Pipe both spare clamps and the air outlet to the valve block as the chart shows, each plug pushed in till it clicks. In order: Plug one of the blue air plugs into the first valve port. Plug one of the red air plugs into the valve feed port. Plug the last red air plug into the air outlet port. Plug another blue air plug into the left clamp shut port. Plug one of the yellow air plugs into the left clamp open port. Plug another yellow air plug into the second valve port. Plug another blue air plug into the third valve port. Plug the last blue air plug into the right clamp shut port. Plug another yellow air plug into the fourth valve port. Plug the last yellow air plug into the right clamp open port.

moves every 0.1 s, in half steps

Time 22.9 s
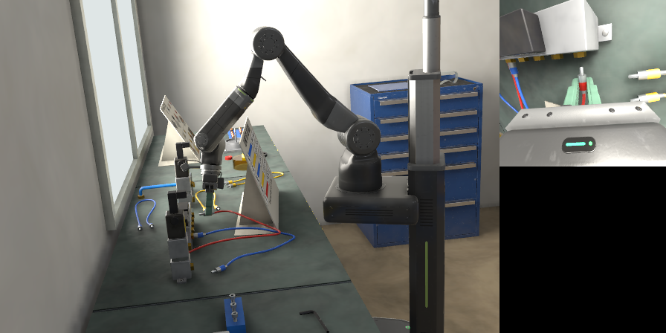C516 R451663693488593465492534594014e510530707

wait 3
R504498501
hold
hold
R502498500
hold
hold
R496498501
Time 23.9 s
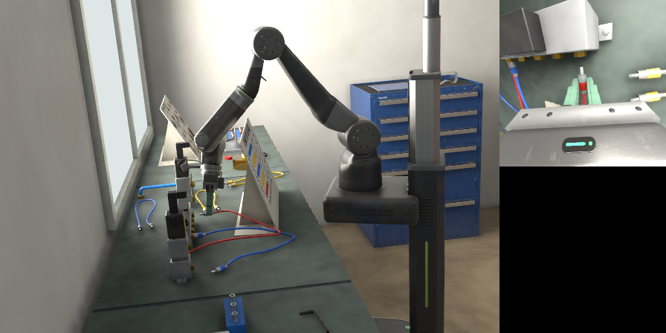C516 R452663693488593465492534594014e510530707

R488496502500498500500
R486496502
R486498500
R486498500
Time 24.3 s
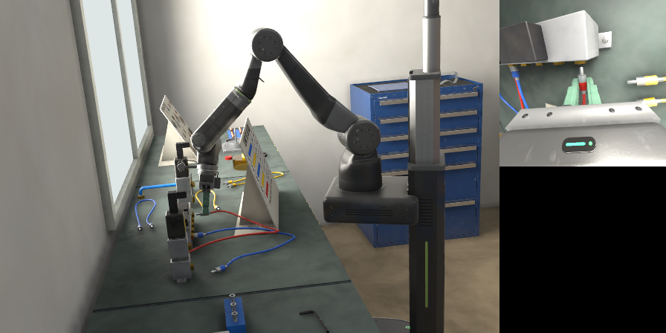C516 R448663693488593465492534594014e508531707

R484498499
R482498499
R480496499
R478496498
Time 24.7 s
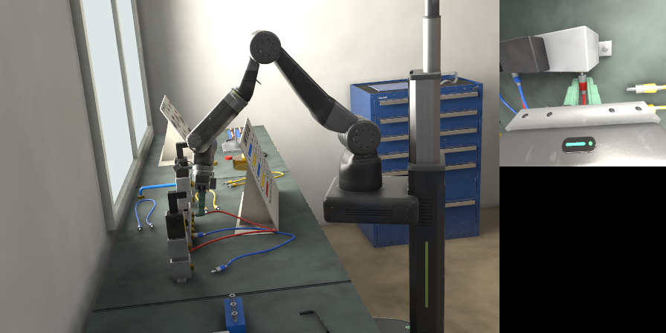C516 R445663693489593465492534594014e507533707

R478496498
R478496498
hold
hold
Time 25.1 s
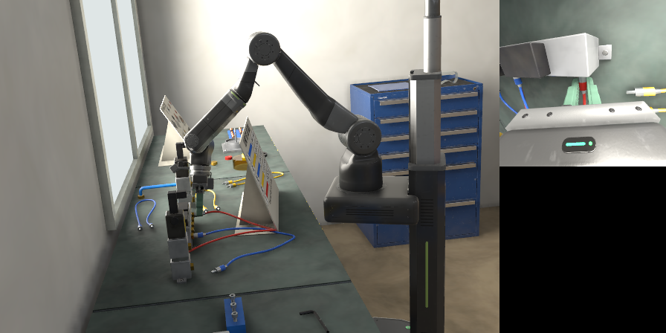C516 R444663693490593465492534594014e506534707

hold
hold
R494496499
R502496500499502506512
R504496501
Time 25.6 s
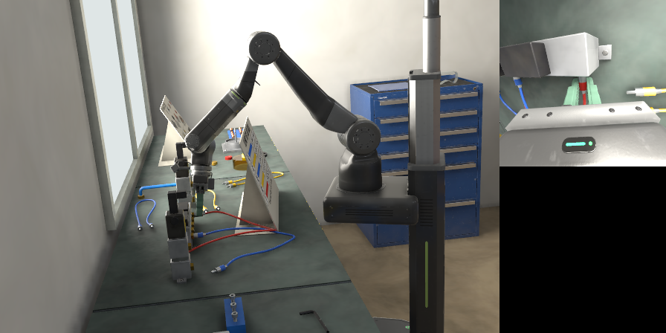C516 R444663693488593465492534594014e506534707

R504496501500500502500
hold
R504494501
R506484503
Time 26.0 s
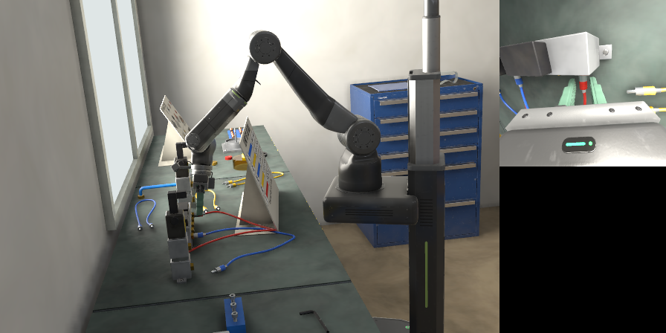C516 R444662693488593465492534594026e507533707

R510466504502498500500
R506438503508494503500
R496418499513488506504
R485422481519480507500
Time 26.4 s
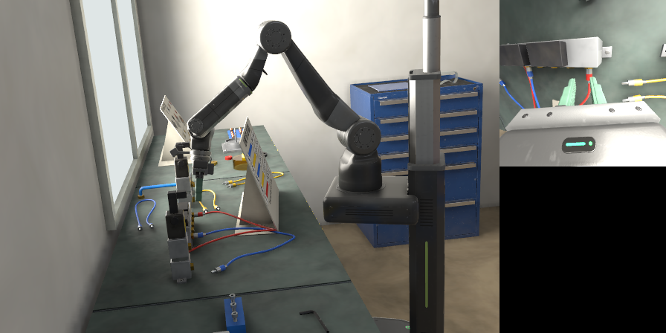C516 R444648693487595471484527595026e515526706

R474440457523472508500
R481458432523470506500
R491470416520472503500
R501480407518474503500
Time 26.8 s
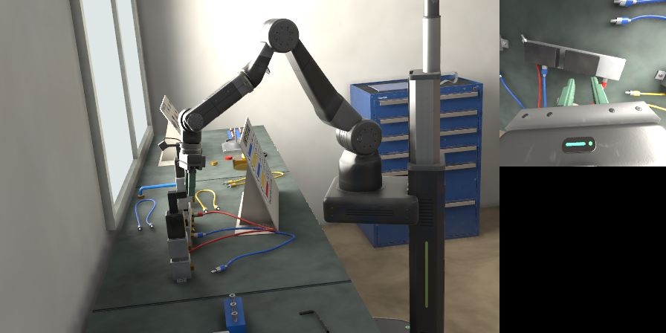C516 R440640676489598485463510592030e519525697

R505488406518474503500
R509492404516474503500
R510496402514476502500
R506500402514476504500
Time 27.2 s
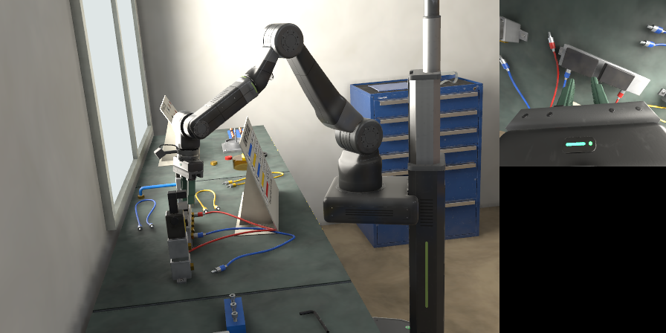C516 R441639655489599495445498584030e521528684

R503508403515476506500
R496518408515476508500
R489530415515476510500
R481542432510478512500
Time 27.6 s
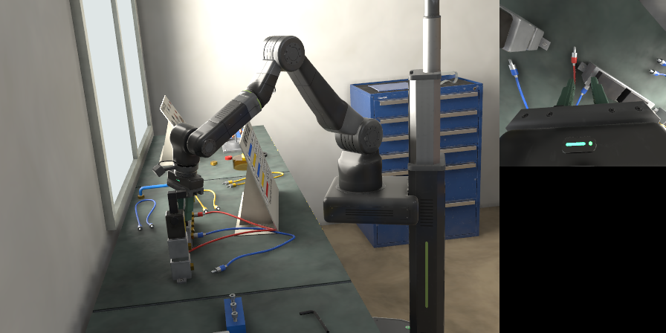C516 R439644635483598504432485571030e519536669

R475546453508482511500
R481540477505488509500
R491528492
R498512500
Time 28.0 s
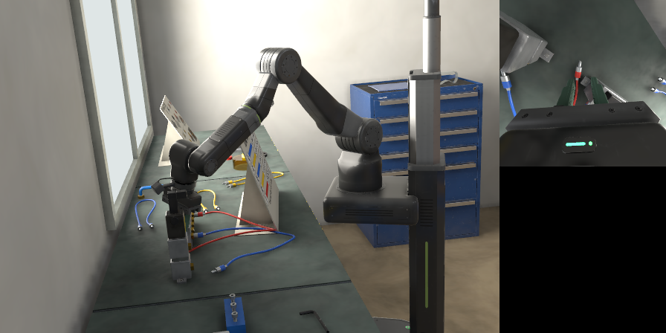C516 R435652630478597506427480566030e516544663

R500502502500500502500
R502498502
hold
hold
hold
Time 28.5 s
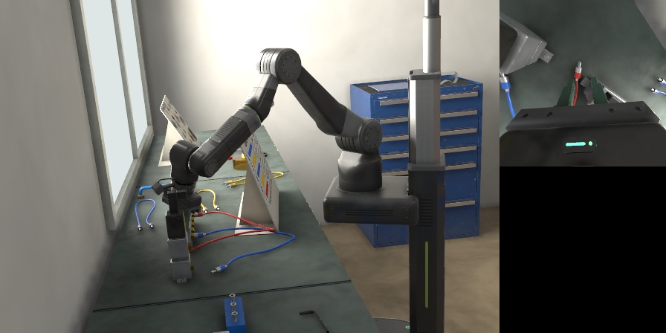C516 R435652630477597506428479566030e516544663

R502508500498510502500
R502522500498520502500
R502538502498518502500
R502550502498512502500
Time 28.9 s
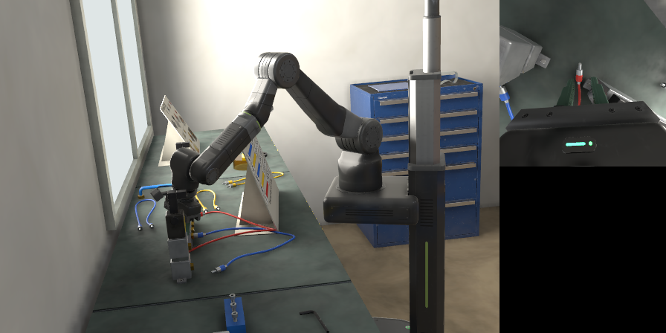C516 R435659630477597507436480574030e515547661

R504550503500506502500
R504546501500502502500
R502530500
R502518502
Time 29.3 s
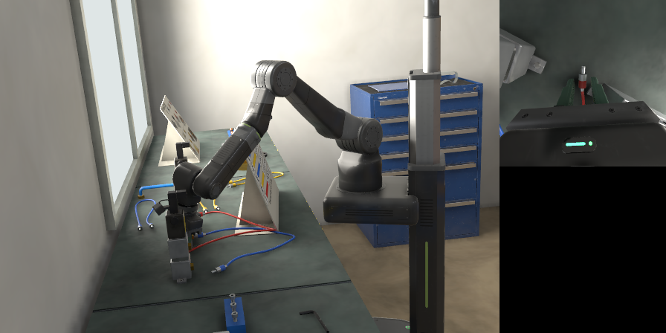C516 R435668630476597507437479575030e512552659

R502506502
hold
R502500500500500500470
hold
hold
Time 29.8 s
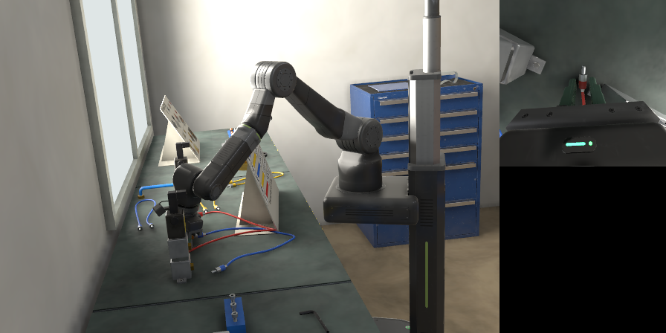C516 R435669630477597507437479575015e512552659

hold
hold
hold
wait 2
R502480502
